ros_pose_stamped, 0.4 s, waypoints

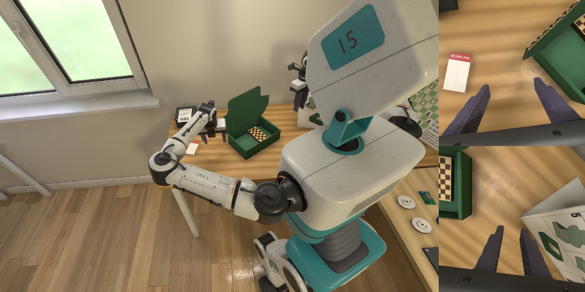R 494 -276 912, 0 0 -100, 8 -100 0, 30. L 553 181 867, 27 -16 -95, -43 -90 3, 80. Base. Camera -159 433 1648, 63 -24 -74, -45 -89 -9
right_pose: {position: {x: 0.4945, y: -0.2759, z: 0.9117}, orientation: {x: -0.999, y: -0.042, z: 0.000, w: 0.002}}
right_gripper: {position: 0.0300}
left_pose: {position: {x: 0.5530, y: 0.1806, z: 0.8673}, orientation: {x: 0.964, y: -0.214, z: 0.152, w: 0.048}}
left_gripper: {position: 0.0801}
base: {forward: 0.0000, left: 0.0000, turn_left: 0.000}

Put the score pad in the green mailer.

right_pose: {position: {x: 0.4945, y: -0.2760, z: 0.9119}, orientation: {x: -0.999, y: -0.042, z: 0.000, w: 0.002}}
left_pose: {position: {x: 0.6381, y: 0.3042, z: 0.8523}, orientation: {x: 0.915, y: -0.357, z: 0.176, w: 0.069}}
left_gripper: {position: 0.0841}
base: {forward: 0.0000, left: 0.0001, turn_left: 0.000}
